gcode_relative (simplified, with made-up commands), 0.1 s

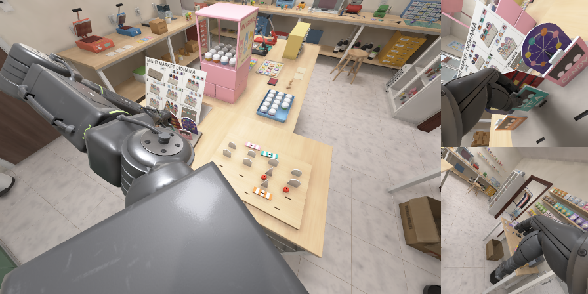R 479 -349 1313, 38 0 -92, 92 0 38, 81, tips 13 -10 103, 18 89 104, 3 90 105, -11 90 102, -24 88 86. L 161 687 920, -7 31 -95, -79 -60 -14, 0, tips 12 -32 105, 20 -44 106, 5 -46 105, -8 -35 50, -18 -34 45. Base. Head 57 54. Camera 91 62 1474, 32 50 -80, 84 -55 0

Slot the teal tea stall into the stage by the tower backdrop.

T2 G91 G1 X-0.2 Y0.3 Z-1.2 A0.1 B0.2 C0.2 S0.0
